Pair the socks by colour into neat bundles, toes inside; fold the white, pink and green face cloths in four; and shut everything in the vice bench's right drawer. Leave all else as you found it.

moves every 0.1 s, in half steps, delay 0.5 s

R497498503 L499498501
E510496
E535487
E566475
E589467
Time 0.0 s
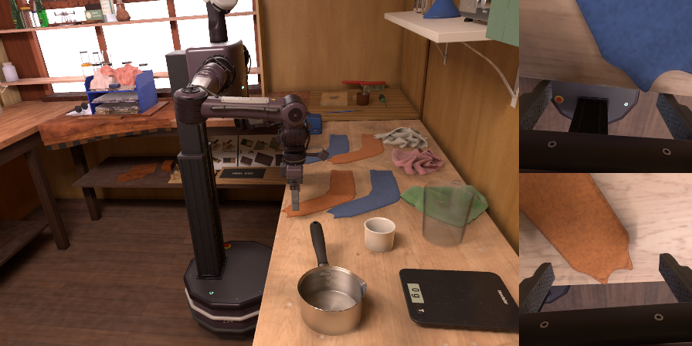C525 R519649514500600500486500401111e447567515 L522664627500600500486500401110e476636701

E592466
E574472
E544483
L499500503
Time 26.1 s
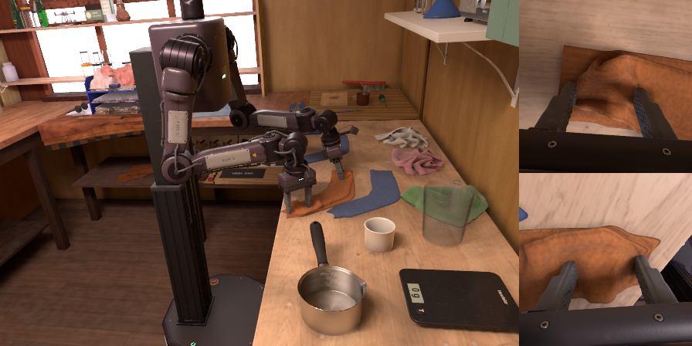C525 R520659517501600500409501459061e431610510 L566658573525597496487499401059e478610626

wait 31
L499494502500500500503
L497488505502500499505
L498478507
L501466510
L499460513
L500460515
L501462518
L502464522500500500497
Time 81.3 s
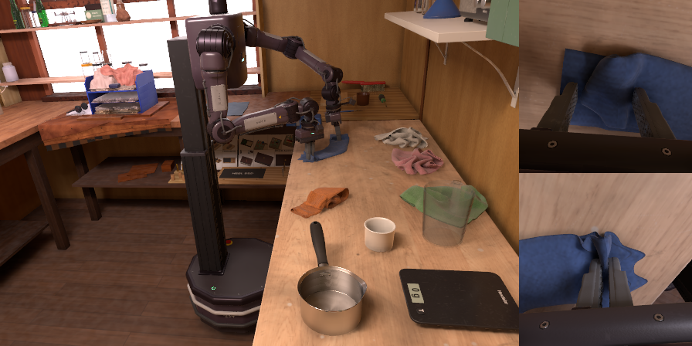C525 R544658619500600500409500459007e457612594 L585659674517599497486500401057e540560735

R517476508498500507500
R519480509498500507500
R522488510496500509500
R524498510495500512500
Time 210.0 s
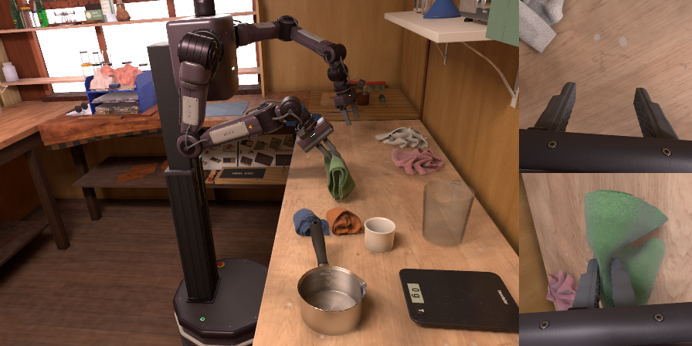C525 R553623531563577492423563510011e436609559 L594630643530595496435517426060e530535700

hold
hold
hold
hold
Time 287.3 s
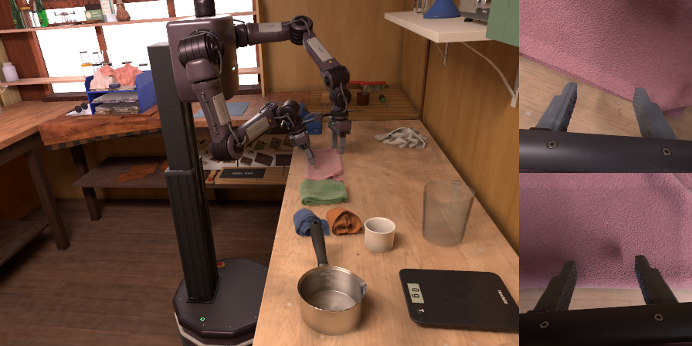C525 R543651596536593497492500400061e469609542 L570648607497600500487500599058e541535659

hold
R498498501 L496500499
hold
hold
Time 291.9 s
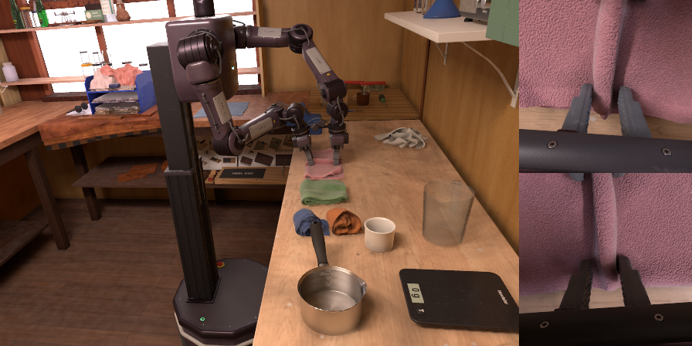C525 R544658604526596497487501401028e467610553 L567658601499600500513500599027e541542653

R497508497501500502490 L498506501500500500490
R499508496499500502500 L498506501
hold
R497508497500500500494 L498508501500500500494
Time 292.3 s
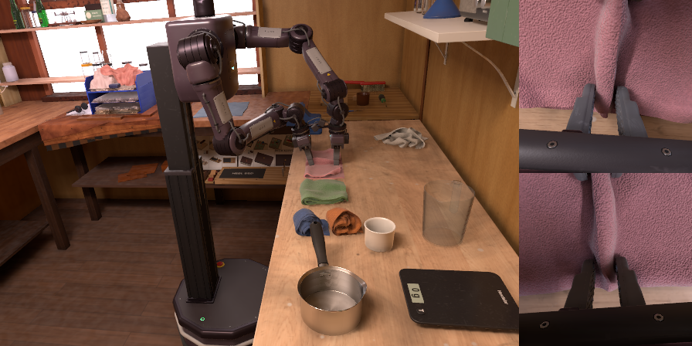C525 R544658604526596497487500401022e468610553 L567658601499600500514500599021e540542652

hold
R497508497498500501494 L498506501500500500494
R497508497498500501494 L498506501500500500494
R497508497498500501495 L498506501500500500494
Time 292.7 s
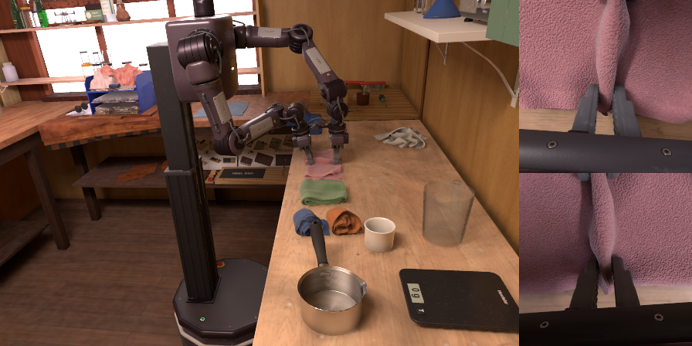C525 R544658604526597497487500401015e468610553 L567658601499600500514500599014e540542653

R497508497501500502495 L498506501500500500494
R497508497501500502495 L498506501500498500495
hold
L498508501500500500500
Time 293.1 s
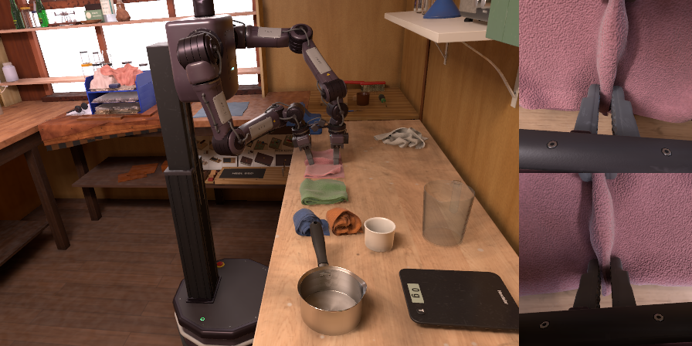C525 R544658604526596497487500401010e468610553 L567658601499600500514500599011e540542653

hold
R497510497 L498506501
hold
hold
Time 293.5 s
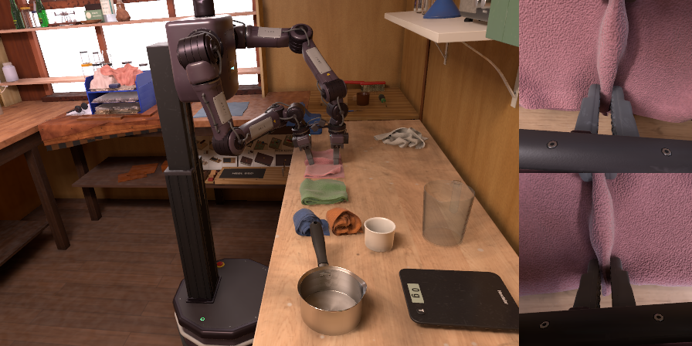C525 R544658604526596497487501401010e467610553 L567658601499600500513500599011e540542653

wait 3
R497504497498500501500 L498500501
R496496495498500499500 L498492501
R497480497498502494500 L500478500
R498464499498502492500 L500462500
R496458499498500494500 L498454501499500498500
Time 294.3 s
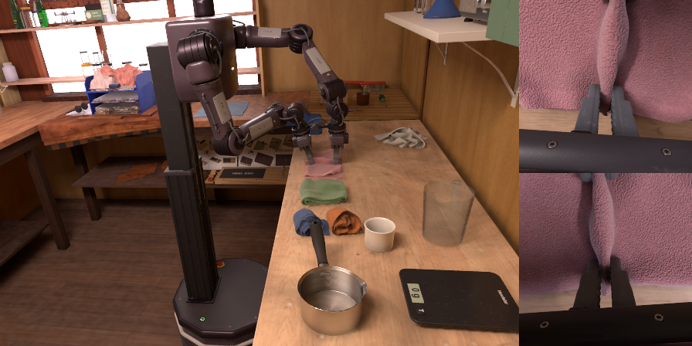C525 R544658604526596497487501401010e467610553 L567658601499600500513500599011e540542652

R494456500498500494500e543484461 L498454501
R494456500498500494500 L498456501
R496456499499500496500 L500456500
R496456501499500498500e529484477 L500456500
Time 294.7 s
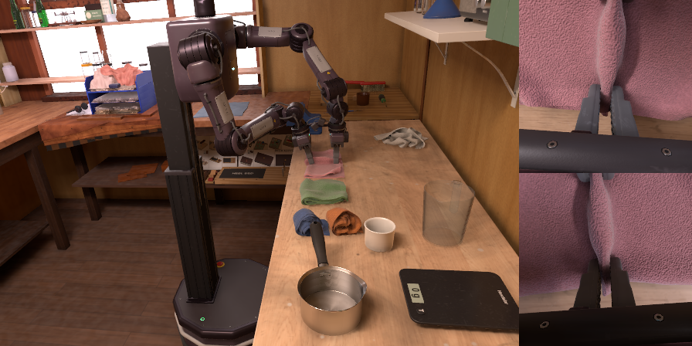C525 R544656604528596496486500401010e470609550 L567656601499600500513500599010e541541653

R497458503499500498500e526484482 L501456504
R498458507 L500456506
R498456509499500498500 L500456508
R497456511499500496500 L501458510
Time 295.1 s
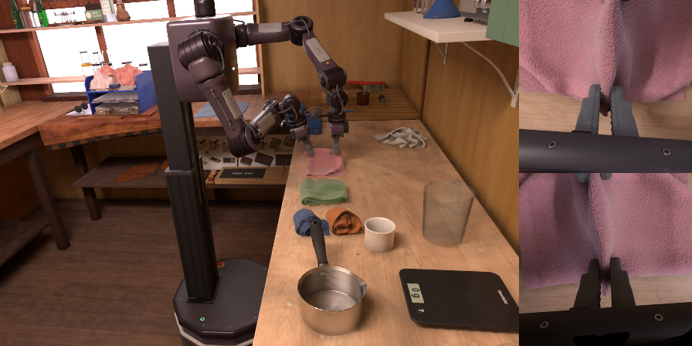C525 R543646604533594495486499401010e483604539 L567645601499600500514500599010e541533657

R497458513 L501458512
R500458515 L502458514
R500460515 L502460514
R499470511499500498500 L501470510
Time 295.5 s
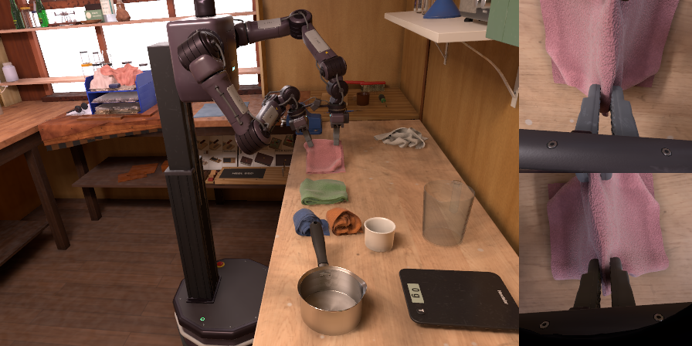C525 R544636605535594495486499401010e490599535 L567636602499600500514500599010e541527661

R496482507 L500482506
R497490503
hold
hold
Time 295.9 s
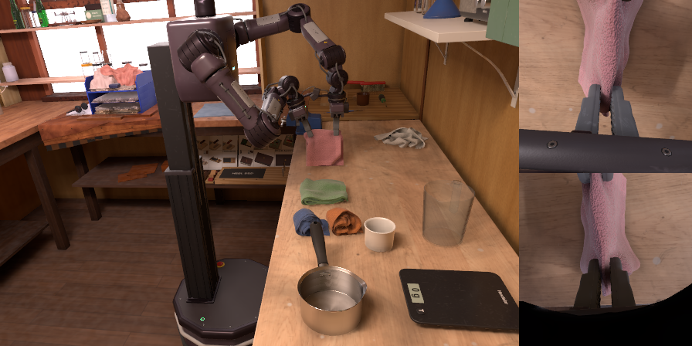C525 R544627607536593494487499401010e497595536 L568627605499600500514500599010e540522665

hold
hold
hold
hold
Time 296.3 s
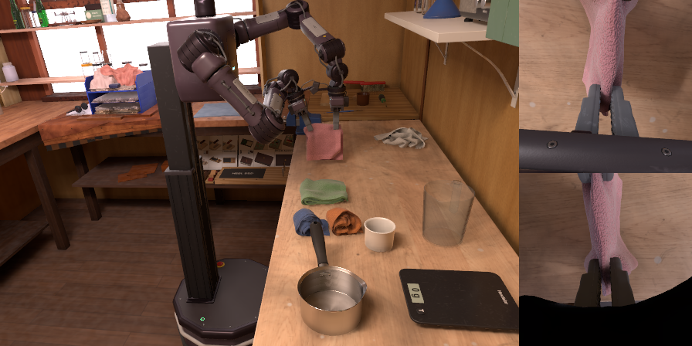C525 R544624609537593494487499401010e498593536 L568623606499600500514500599010e539520666

hold
hold
hold
hold
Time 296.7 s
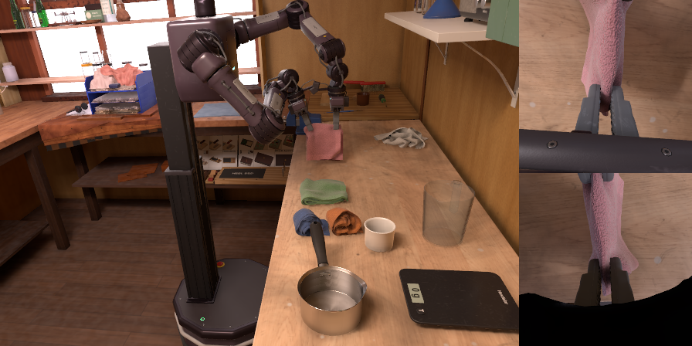C525 R544624609537593494487499401010e498593536 L568623606499600500514500599010e539520666

hold
hold
hold
hold
